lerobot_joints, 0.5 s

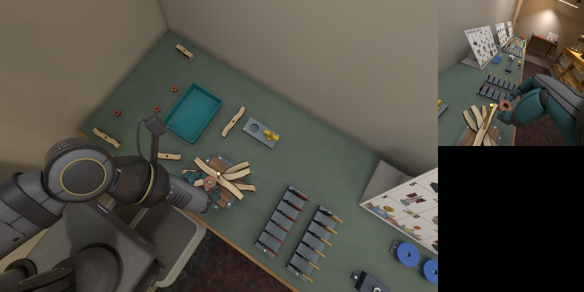R joints 42 -14 35 118 144 -58 -62, 421 -112 336, 42 -7 -90, -18 -98 0, 11, tips 13 22 104, 13 56 105, 6 36 57. Torso joints 572. Base. Camera 417 -138 729, 19 13 -97, 57 -82 0
{"j1.pos": 42.2, "j2.pos": -14.1, "j3.pos": 35.3, "j4.pos": 118.2, "j5.pos": 144.1, "j6.pos": -57.9, "j7.pos": -62.1, "grip.pos": 14, "thumb_x.pos": 13.5, "thumb_y.pos": 22.3, "thumb_z.pos": 104.5, "index_x.pos": 12.9, "index_y.pos": 55.7, "index_z.pos": 105.2, "middle_x.pos": 5.8, "middle_y.pos": 36.4, "middle_z.pos": 57.4, "t1.pos": 572.2, "forward.pos": 0.0, "left.pos": 0.0, "turn_left.pos": 0.0}

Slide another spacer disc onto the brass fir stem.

{"j1.pos": 42.1, "j2.pos": -14.1, "j3.pos": 35.5, "j4.pos": 118.3, "j5.pos": 144.0, "j6.pos": -57.9, "j7.pos": -61.7, "grip.pos": 0, "thumb_x.pos": 14.1, "thumb_y.pos": 27.2, "thumb_z.pos": 103.5, "index_x.pos": 13.7, "index_y.pos": 51.3, "index_z.pos": 104.4, "middle_x.pos": 5.7, "middle_y.pos": 36.4, "middle_z.pos": 57.3, "t1.pos": 572.3, "forward.pos": 0.0, "left.pos": 0.0, "turn_left.pos": 0.0}
